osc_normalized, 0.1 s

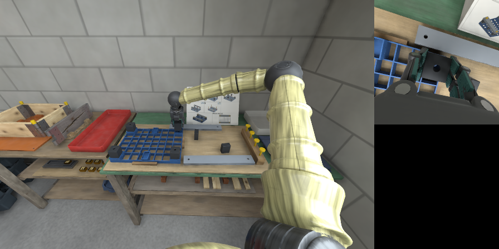R 819 -391 108, 31 -19 -93, -55 -84 -1, 49. Base. Head -31 35. Camera 126 -46 629, 70 -42 -57, -52 -86 0

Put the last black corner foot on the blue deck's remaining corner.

[0.001, -0.006, -0.002, 0.000, 0.000, 0.000, 0.28, 0.000, 0.000, 0.000, 0.000, 0.000]
